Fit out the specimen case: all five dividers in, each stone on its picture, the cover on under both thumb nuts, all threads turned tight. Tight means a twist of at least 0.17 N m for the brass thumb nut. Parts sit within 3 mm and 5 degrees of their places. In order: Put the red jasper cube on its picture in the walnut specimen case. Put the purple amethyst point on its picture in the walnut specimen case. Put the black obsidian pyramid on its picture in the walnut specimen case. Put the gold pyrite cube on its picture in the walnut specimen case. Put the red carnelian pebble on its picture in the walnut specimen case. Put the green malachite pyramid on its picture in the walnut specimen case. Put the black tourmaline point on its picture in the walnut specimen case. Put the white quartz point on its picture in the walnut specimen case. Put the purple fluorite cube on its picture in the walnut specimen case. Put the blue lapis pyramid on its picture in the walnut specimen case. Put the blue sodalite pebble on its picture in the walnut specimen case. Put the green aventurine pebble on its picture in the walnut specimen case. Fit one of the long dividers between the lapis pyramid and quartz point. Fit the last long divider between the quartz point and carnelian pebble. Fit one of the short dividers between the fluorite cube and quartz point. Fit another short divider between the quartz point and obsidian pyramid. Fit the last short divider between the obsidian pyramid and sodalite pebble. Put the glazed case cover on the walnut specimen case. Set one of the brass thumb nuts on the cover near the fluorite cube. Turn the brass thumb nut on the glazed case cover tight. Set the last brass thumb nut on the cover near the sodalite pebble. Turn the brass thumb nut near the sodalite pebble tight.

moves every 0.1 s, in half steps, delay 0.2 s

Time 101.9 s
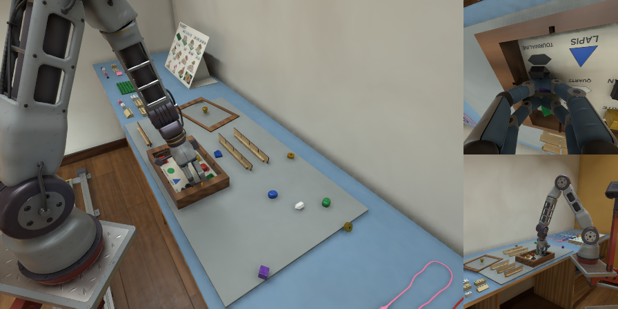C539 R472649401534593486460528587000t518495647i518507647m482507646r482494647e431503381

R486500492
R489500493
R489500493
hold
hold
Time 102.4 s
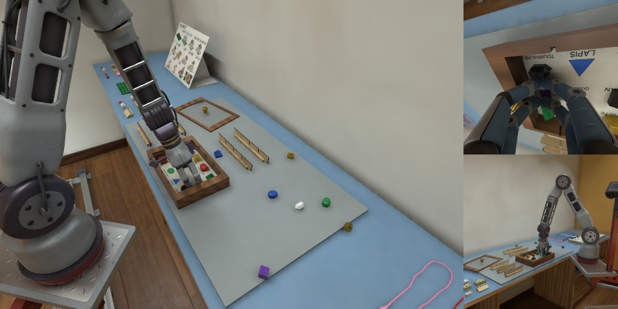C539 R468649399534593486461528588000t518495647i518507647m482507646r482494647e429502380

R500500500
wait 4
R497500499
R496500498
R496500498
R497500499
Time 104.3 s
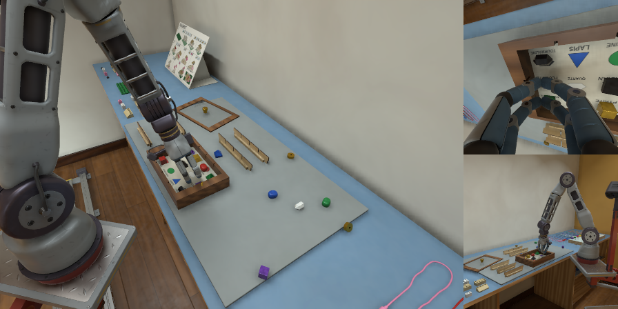C539 R469641400534593486461528588000t518495647i518507647m482507646r482494647e426498374

hold
Rt500503498m500495498
R502500499i500494497r500505498
R510492496499504498500t500496499i500502499m500503499r500497499
R520482494500510496500t500483500i500515500m500515500r500484500
R540472489504528495500t500480500i500524500m500524500r500476500
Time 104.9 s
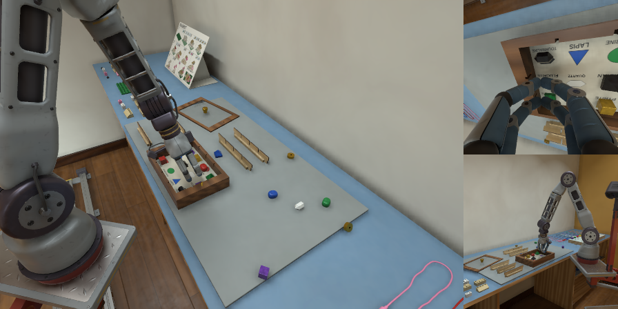C539 R470640400534593485462528588000t518493646i518507647m482507646r482494646e425498373

R560466483507546496500t500479501i500522501r500478501
R571470481510560496500t500488500i500514500r500486500
R571480481515568498500r500494500
R568488481518572498500t500499500i500502500r500498500
R565492480519574500500
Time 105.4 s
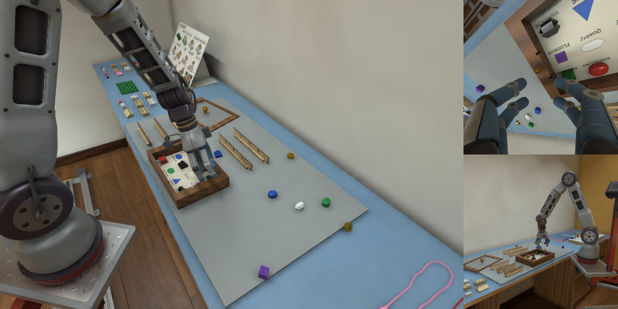C539 R487632395527594478511520597046t518469647i518531647m482531646r482469647e431497368

R564498481521574499500
R567500482521574499500
R564500481519574500500
R564500481520574502500
R564500481522574501500
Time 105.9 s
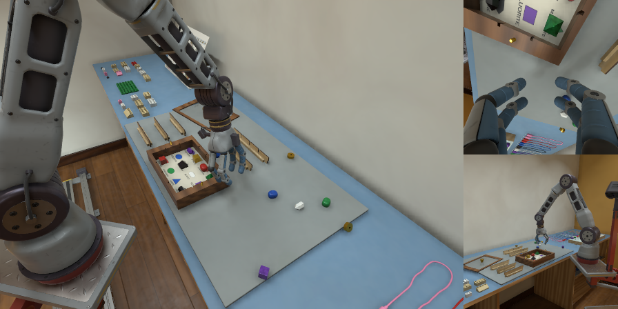C539 R504632390512598482572504569046t518469647i518531647m482531646r482469647e443501365

R565500480520574502500
R565498480518574503500
R565500480518574503500
R564500479515576502500
R564502479511578503500
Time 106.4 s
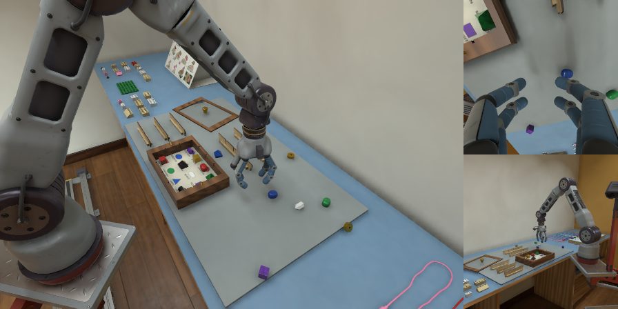C539 R522632385501600496600499506046t518469647i518531647m482531646r482469647e455506359

R565504480506578501500
R567508482502578499500
R570516480499578498500
R569528478499574498500
R559542482499562498500
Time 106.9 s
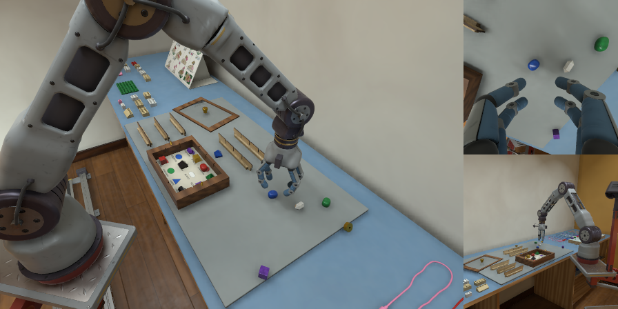C539 R540634380499600500578501437046t518469647i518531647m482531646r482469647e467514356

R546550487499548498500
R530546491500528500500
R517534494500512500500
R508518497
hold
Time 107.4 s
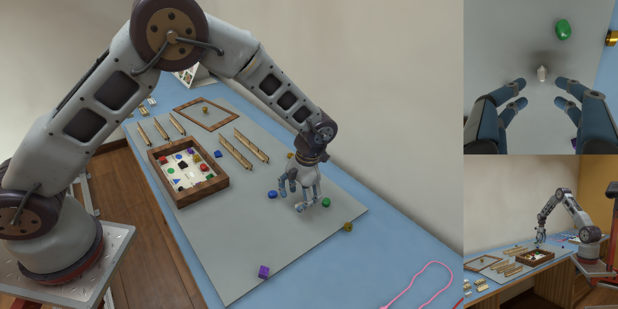C539 R549645377499600500555500416046t518469647i518531647m482531646r482469647e478524356

hold
hold
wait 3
R500512500t500504500i500496500m500497500r500504500
R500526500499498503500t500507500i500492500m500493500r500507500
R500534500498498504500t500510500i500489500m500490500r500510500
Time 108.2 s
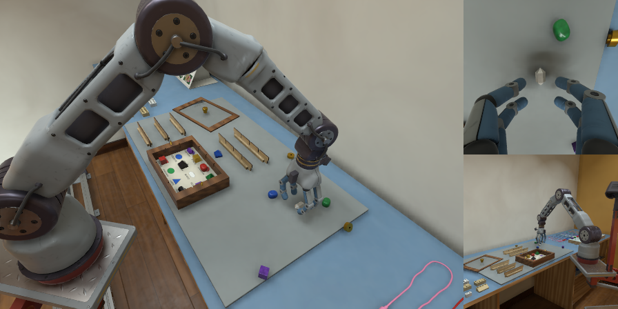C539 R550647377499600500555500417042t518471647i518530647m482530646r482470647e479525356

R501530502t500511500i500488500m500489500r500511500
R501522502i500492500m500489500r500511500
R500514500t500505500i500494500m500495500r500506500
Rt500504500i500495500m500495500r500505500
Rt500503499i500495499m500497499r500504499
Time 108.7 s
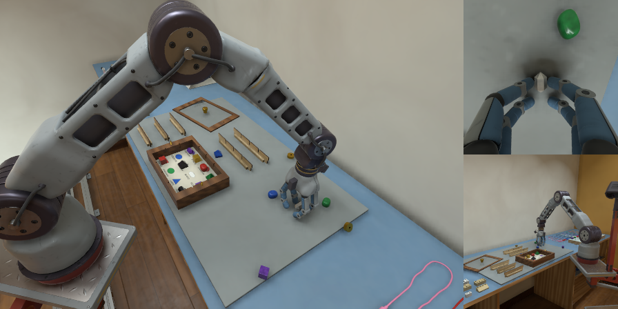C539 R550653377498600499556500417018t518483647i518518647m482517646r482484647e482529357

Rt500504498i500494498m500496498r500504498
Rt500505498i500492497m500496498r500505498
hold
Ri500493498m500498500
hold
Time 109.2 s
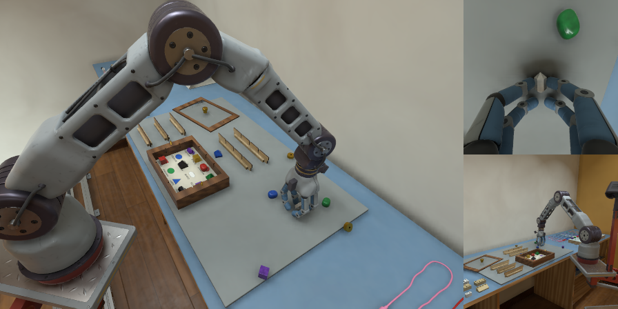C539 R550653377499600499556500417016t518484647i518516647m482512645r482490645e482529357

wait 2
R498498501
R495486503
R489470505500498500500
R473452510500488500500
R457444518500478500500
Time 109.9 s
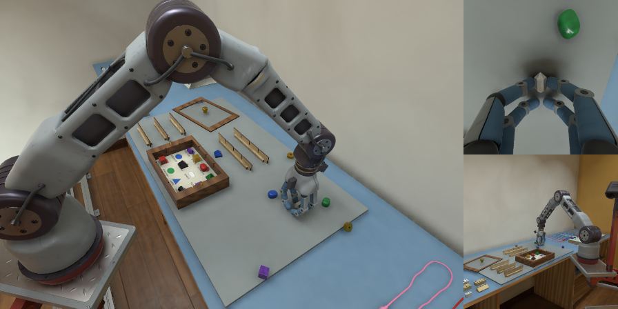C539 R548650377498600499556500417016t518484647i518516647m482511645r482490645e480527357

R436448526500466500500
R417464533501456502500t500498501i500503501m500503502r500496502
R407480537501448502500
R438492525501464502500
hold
